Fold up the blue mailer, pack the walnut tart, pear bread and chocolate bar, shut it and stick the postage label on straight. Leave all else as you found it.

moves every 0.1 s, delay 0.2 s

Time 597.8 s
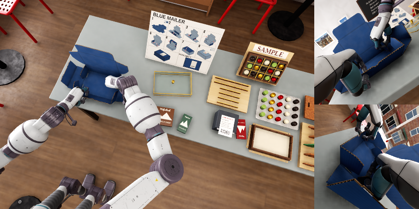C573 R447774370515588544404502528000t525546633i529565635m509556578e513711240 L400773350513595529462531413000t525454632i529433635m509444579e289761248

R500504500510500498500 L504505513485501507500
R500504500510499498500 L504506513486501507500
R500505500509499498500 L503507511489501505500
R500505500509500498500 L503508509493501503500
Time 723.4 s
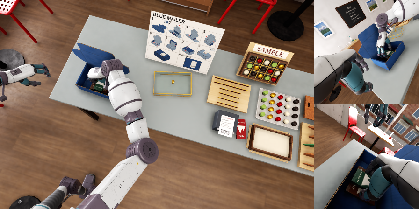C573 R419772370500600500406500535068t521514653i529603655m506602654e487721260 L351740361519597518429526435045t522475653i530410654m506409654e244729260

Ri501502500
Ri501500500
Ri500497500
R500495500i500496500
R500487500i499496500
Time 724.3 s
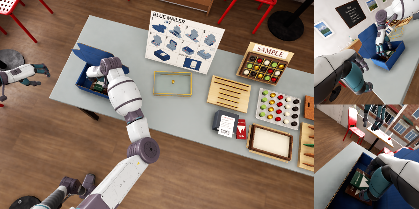C573 R419761369500600500406500535069t521514653i529603655m506602654e489719261 L351740361519596518429526435045t522475653i530410654m506409654e244729260

R500477497
R500492499
hold
hold
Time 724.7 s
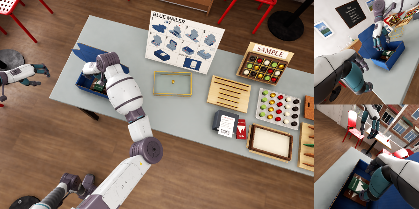C573 R419753368500600500406500535068t521514653i530602655m506602654e492716261 L351740361519597518429526435045t522475653i530410654m506409654e244729260

hold
hold
B500498500
B500492500
B500484500
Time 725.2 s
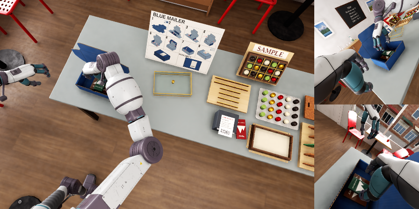C573 R419753368500600500406500535068t521514653i530602655m506602654e492716261 L351740361519597518429526435045t522475653i530410654m506409654e244729260

B501476500
B501471500
B501469500
B500470500
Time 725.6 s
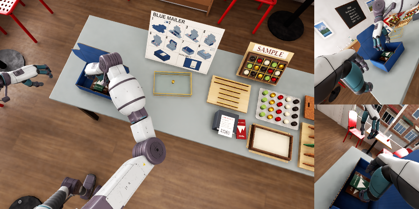C573 R427753366500600500406500535068t521514653i530602655m506602654e500716259 L360740358519596518429526435045t522475653i530410654m506409654e252729257

B500474500
R498499500 B500481500
B500490500
hold
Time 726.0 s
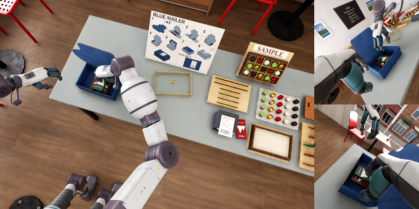C573 R438753362500600500406500535068t521514653i530602655m506602654e511716256 L371740355519597518428526435045t522475653i530410654m506409654e263729254

hold
hold
hold
hold
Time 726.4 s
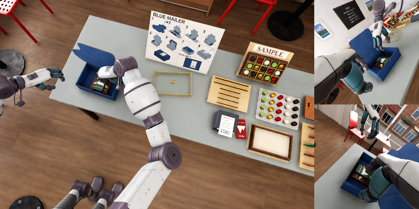C573 R438753362500600500406500535068t521514653i530602655m506602654e511716255 L370741355519597518429526435045t522475653i530410654m506409654e263729254

hold
hold
hold
hold
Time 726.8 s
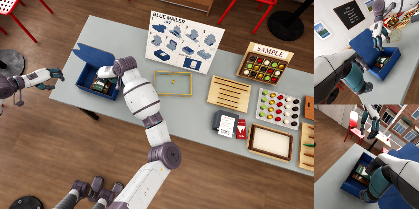C573 R439753362500600500406500535068t521514653i530602655m506602654e511716255 L371740355519597518429526435045t522475653i530410654m506409654e263729254

Rt500493501i500510499m500504500
Rt499476499i500522495m500520497
Rt500456489i500543485m500534491
Rt500454481i500542482m500543484
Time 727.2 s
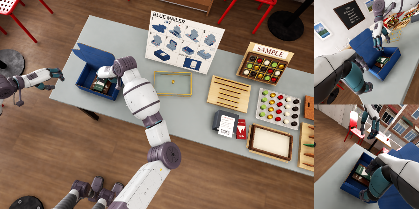C573 R439753362500600500406500535084t521505654i530612653m506608654e511716255 L371740355519597518429526435045t522475653i530410654m506409654e263729254

Rt500466480i500535481m500538482
Rt499483486
Rt500493493m500512492
Rm500505496
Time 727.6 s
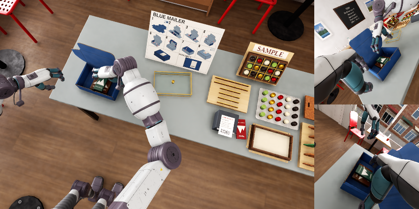C573 R438753362500600500406500535119t521458634i530657633m506655635e511716255 L371740355519597518429526435045t522475653i530410654m506409654e263729254

Rt501499498
hold
hold
R518495488t500502501i500498502m500498502 L495500518492496492500t500498500m500501500
